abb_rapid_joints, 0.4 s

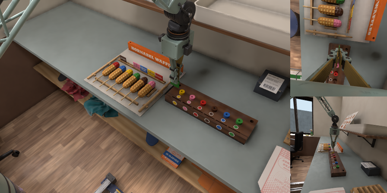R joints 10 51 87 1 42 -101, 895 -153 903, 0 1 -100, 100 0 0, 1. Torso joints 154. Camera 252 -576 1622, 48 47 -74, 65 -76 -7
MoveAbsJ [10.3,50.6,87.4,1.0,42.0,-101.1], vmax, fine, tool0;
g_MoveTo 1.4;
Set_torso [154.5];

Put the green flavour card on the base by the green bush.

MoveAbsJ [16.7,51.4,85.3,0.1,43.2,-106.8], vmax, fine, tool0;
g_MoveTo 0.0;
